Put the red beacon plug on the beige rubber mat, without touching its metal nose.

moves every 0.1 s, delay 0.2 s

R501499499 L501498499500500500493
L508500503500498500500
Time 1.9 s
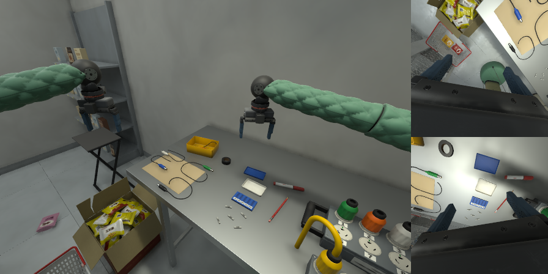C529 R556590413500600500600500492110e649551328 L400576404500600500600500492110e325539302

L517504511500495500487
L528508520500491500500
R502499499 L535511526500488500493
L541512529500487500500e532496543
L541512529501487500493e534495542
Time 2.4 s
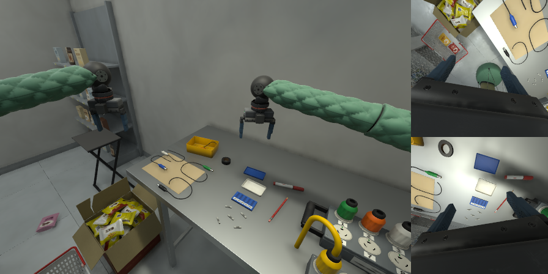C529 R556590414500600500600500493110e649551329 L408579410500600500600500502090e329538308

L541511530501486500500
L540512529501486500494
R500498498 L541512530501486500500
L542513530501486500493
L542513531501486500500e545503540
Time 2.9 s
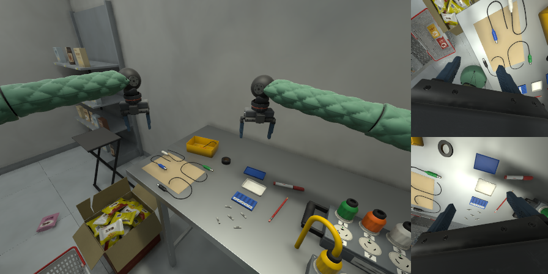C529 R556590413500600500600500492110e649551328 L428586426500600500597500526077e344536327

L542513531501486500494e547504539
L542513531501486500500e549504537
L542513530501486500493
L541512530501486500500
L540512530500487500493
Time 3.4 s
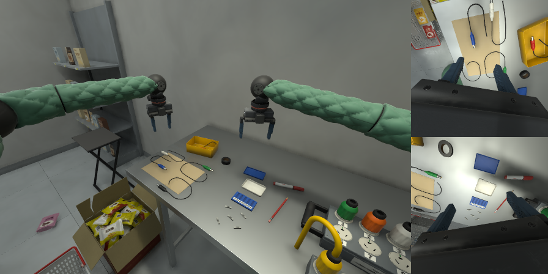C529 R556590413500600500600500492110e649551328 L450594442500600500587500550057e364537344

L541513530501487500500
L541513531501486500494e560511529
L541513531501486500500e563512527
L540513530501486500493e566513525
L540517529501486500500
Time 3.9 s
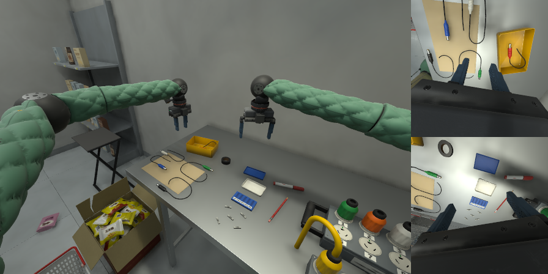C529 R555590413500600500600500492110e648551328 L471601458500600499572500570044e388540357

L538520529501486500500
L535525527501486500500
L531530524501486500500
L524534518501487500500
L516535512501489500500
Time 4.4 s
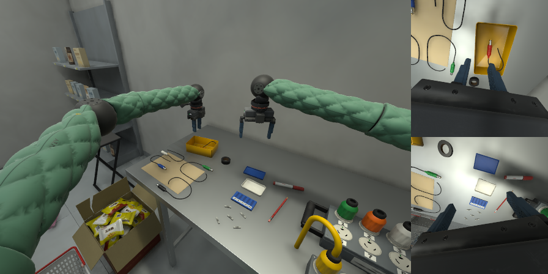C529 R555590413500600500600500492110e648550328 L491612474500600499552501586037e417546367

L507533506501492500500e542527504
L501527501501495500500
L498516499
L498508498501499500500
L499500499
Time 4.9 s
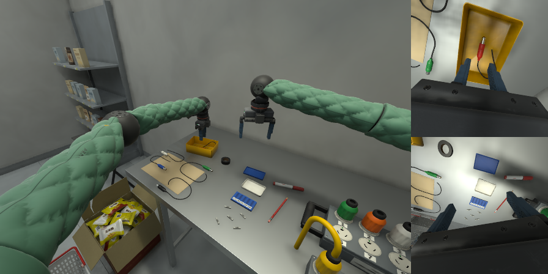C529 R555590412500600500600500492110e648550327 L497630478500600500538500593037e432557369

hold
hold
L498506499
L498518500
L498528500
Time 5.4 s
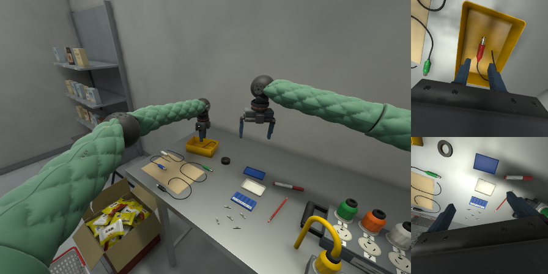C529 R555590413500600500600500492110e648551327 L497631479500600500538500593037e432558369

L499530500
L499527499
L499521498
L498517497
L498513498
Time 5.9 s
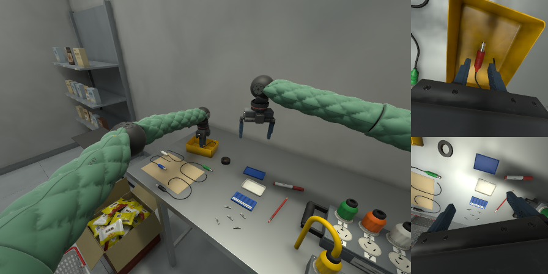C529 R555590413500600500600500492110e648551327 L497645480500600500538500593037e436566368

L499507498
hold
hold
L499498498500500500463
hold
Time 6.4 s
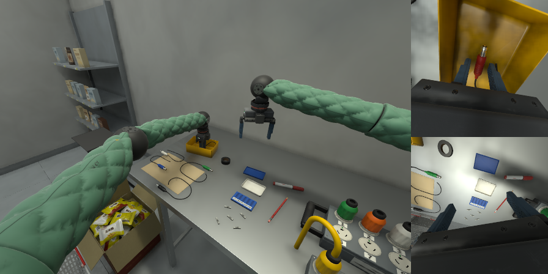C529 R555590412500600500600500492110e648551327 L497651480500600500538500593037e437570368

hold
hold
hold
hold
L498487498e522500500
L498475498
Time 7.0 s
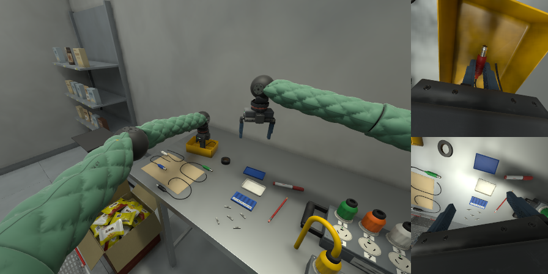C529 R555590413500600500600500492110e648551328 L497651480500600500538500593017e437570368

L499463498
L499458498
L498456498
Re494505505 L498456498e518486501
L499460498e519486501
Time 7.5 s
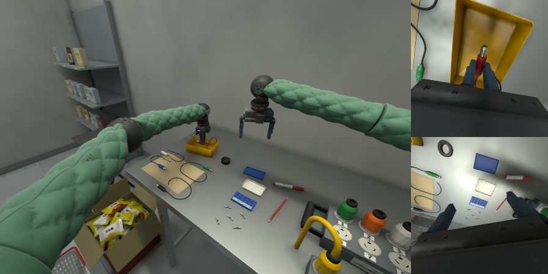C529 R555590412500600500600500492110e648551327 L497636480500600500538500593017e434563369

L500466499
L499480498
hold
L498498498
hold
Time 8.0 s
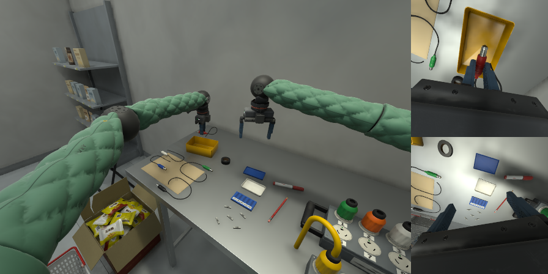C529 R555590413500600500600500492110e648551328 L497620480500600500538500593017e433553369

L499498498
L494495492500501500500
L486491483500502500500
L476488473500504499500
L471489465500507499500
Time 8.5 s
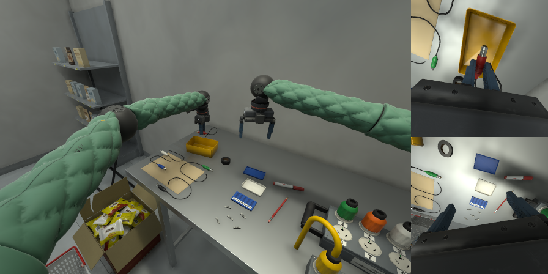C529 R555590412500600500600500492110e648551327 L496620478499600500539500592017e431552368

R498498499 L466493460500509500500e451495490
L466500458499510500500
L466504458499511500500
R500499499 L466507458499511499500
R500499499 L465508458499510500500e459505484
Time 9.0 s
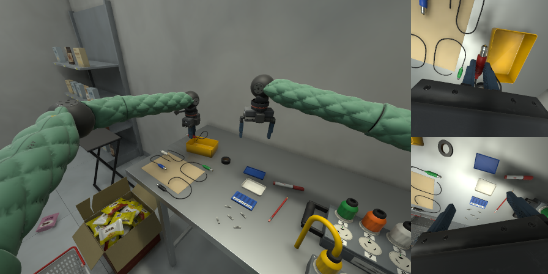C529 R555589413500600500600500492110e648551328 L481617460500600501551499586017e401546363

L465511457499510500500
L468516460499511500500
L471525464499511500500
L477532472499509500500e482518491
L483537479499507500500e490519495
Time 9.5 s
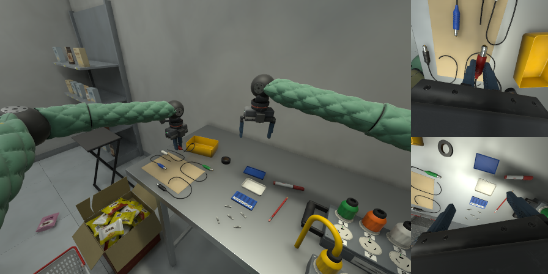C529 R556589413500600500600500493110e649551328 L464623439500600501567499574017e375547352

L491535487500504500500
L494536491500502500500
L498529496
L499524497e510515506
R500498498 L500518498e510511507
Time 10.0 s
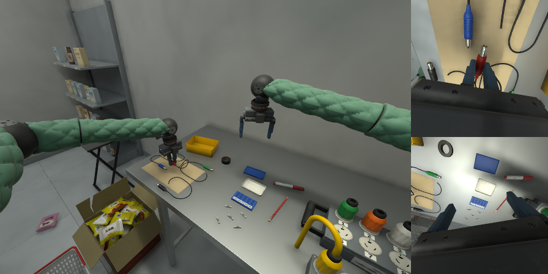C529 R556589413500600500600500493110e648551328 L457642431500600500573500568017e366555347

L500513499
L500509499
L501500500
hold
hold
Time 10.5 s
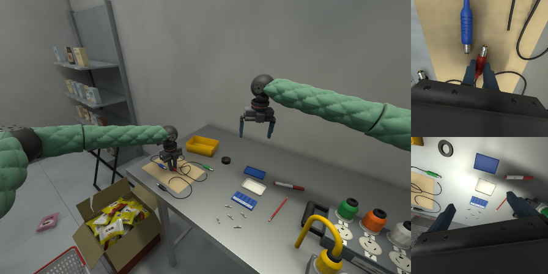C529 R556589413500600500600500492110e648551328 L457650431500600500573500568017e367560348

L500500499500500500517
hold
hold
hold
L501498499
L501491499
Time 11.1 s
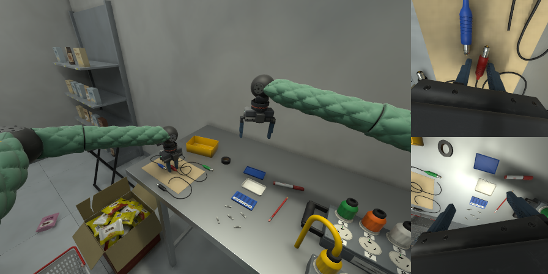C529 R556589413500600500600500492110e648551328 L457651431500600500573500568033e367560348

L501479499500500500511
L500464499
L500456498500500500513e502484501
L500451498e502481501
L501452499500500500512e504482502
